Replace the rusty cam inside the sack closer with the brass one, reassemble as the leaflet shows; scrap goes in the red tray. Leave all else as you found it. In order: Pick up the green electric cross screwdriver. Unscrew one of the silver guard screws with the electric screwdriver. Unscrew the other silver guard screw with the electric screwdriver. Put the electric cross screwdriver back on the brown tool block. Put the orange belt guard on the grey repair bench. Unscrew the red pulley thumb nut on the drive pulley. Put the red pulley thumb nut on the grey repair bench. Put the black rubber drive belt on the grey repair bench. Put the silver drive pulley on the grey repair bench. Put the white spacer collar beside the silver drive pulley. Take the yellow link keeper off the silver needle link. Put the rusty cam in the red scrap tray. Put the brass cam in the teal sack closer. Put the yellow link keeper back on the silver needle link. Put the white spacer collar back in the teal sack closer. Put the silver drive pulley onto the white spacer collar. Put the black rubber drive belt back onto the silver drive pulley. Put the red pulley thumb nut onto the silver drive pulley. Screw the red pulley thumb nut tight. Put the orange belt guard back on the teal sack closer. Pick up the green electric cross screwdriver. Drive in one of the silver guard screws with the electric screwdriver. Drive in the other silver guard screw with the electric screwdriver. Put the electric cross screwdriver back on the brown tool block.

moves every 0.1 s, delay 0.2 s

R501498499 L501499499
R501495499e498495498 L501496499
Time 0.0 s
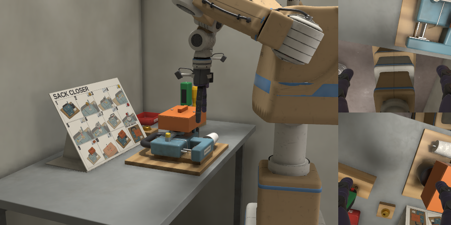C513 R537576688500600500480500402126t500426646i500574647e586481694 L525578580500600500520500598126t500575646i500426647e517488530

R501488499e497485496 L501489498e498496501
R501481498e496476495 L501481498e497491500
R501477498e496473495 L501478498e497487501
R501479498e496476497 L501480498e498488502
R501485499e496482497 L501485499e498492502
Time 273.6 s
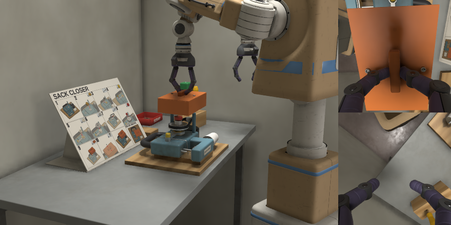C513 R582567696500600500402500478047t500468646i500532647e633476691 L513573644500600499409500541009t500513645i500488646e512486592

L500513498
L501506497
L501501498
L501499498
hold
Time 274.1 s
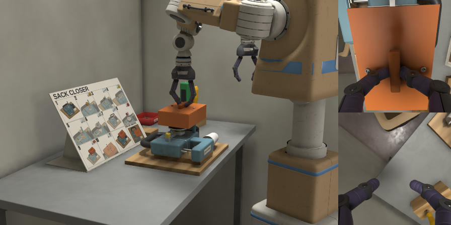C513 R582567696500600500402500478047t500468646i500532647e633476691 L513584644500600500409500541009t500513645i500488646e512493593

hold
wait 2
L500498497
L499498497
hold
hold
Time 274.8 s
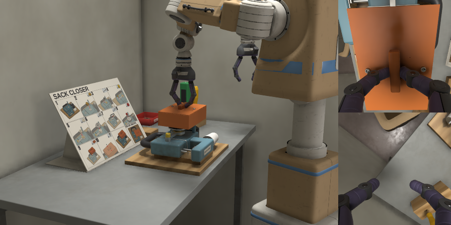C513 R582567696500600500402500478047t500468646i500532647e633476691 L513584644500600500409500541009t500513645i500488646e512494593

hold
L501499498
L501501497499500499500
L501502497499499498500
L501502498
L501501499
L501500498
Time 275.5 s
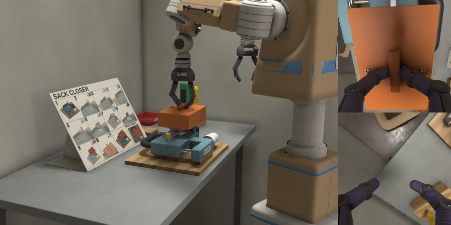C513 R582567696500600500402500478047t500468646i500532647e633476691 L513585643501600499409502541009t500513645i500488646e512494593

hold
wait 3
L500498498
L500499498
L500500498
L500501498
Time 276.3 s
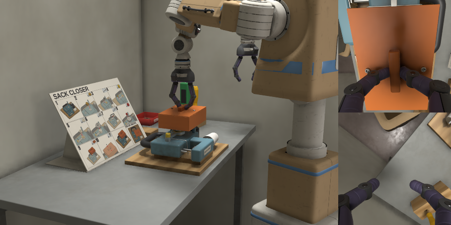C513 R582567696500600500402500478047t500468646i500532647e633476691 L513586644502600499409502541009t500513645i500488646e512495593

L501502498
hold
hold
R501499498500503500500t500495500i500505500 Lt500479490i500532481
R501499498500507500500t500492500i500507500 L500499498t500492497i500514495
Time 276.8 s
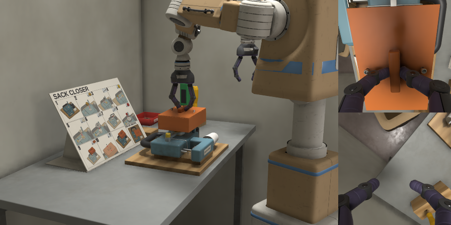C513 R582567696500600500402500478047t500468646i500532647e633476691 L513587644502600499409502540009t500513645i500488646e512496593

R501498499500511500500 Lt500501500i500499500
R500498499500515500500i500504500 Lt500503500i500497500
R500499498500517500500t500499500 Lt500504500i500496500
R501499498500517500500 Lt500517500i500483500
R501499498500517500500 Lt500533500i500467499
